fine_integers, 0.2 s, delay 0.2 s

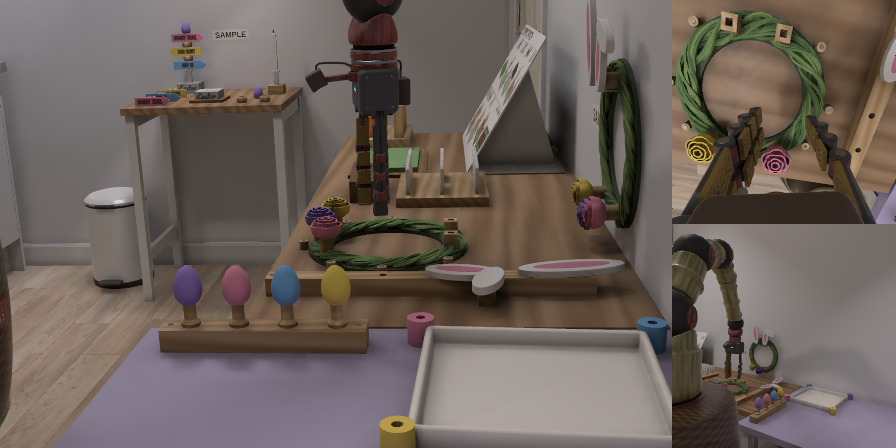R 646 278 895, -1 0 -100, 14 -99 0, 51. Base. Camera 639 -946 1196, -4 96 -27, 100 3 -4
64602,27755,89468,-31321,-2201,163,5144,0,0,0

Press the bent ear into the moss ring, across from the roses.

69184,19360,88862,-31456,-134,62,5144,-8,-18,-1
